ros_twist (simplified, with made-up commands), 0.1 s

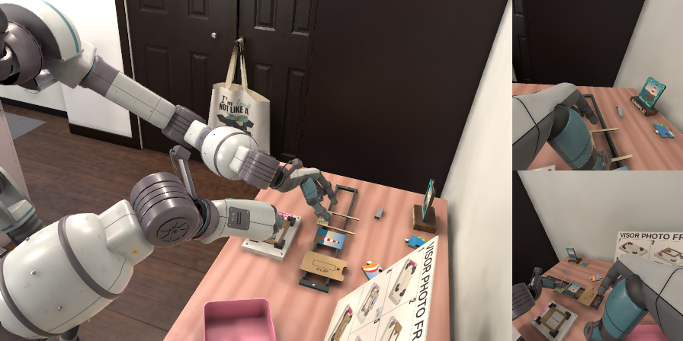R 751 -171 241, -9 66 -74, 99 13 -1, 37, tips 22 18 153, 21 97 154, 8 54 93. L 902 177 62, 70 -12 -71, -17 -99 0, 37, tips 21 -19 153, 22 -97 155, 9 -54 93. Base. Camera 878 -798 776, -16 83 -54, 97 22 4

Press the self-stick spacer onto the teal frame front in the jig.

right_twist: {linear: {x: 0.001, y: -0.003, z: 0.004}, angular: {x: 0.00, y: 0.00, z: 0.00}}
right_gripper: {position: 0.037}
right_thumb: {thumb_x: 0.000, thumb_y: 0.000, thumb_z: 0.000}
right_index: {index_x: 0.000, index_y: 0.000, index_z: 0.000}
right_middle: {middle_x: 0.000, middle_y: 0.000, middle_z: 0.000}
left_twist: {linear: {x: 0.000, y: 0.000, z: 0.000}, angular: {x: 0.00, y: 0.00, z: 0.00}}
left_gripper: {position: 0.037}
left_thumb: {thumb_x: 0.000, thumb_y: 0.000, thumb_z: 0.000}
left_index: {index_x: 0.000, index_y: 0.000, index_z: 0.000}
left_middle: {middle_x: 0.000, middle_y: 0.000, middle_z: 0.000}
cmd_vel: {linear: {x: 0.000, y: 0.000}, angular: {z: 0.00}}
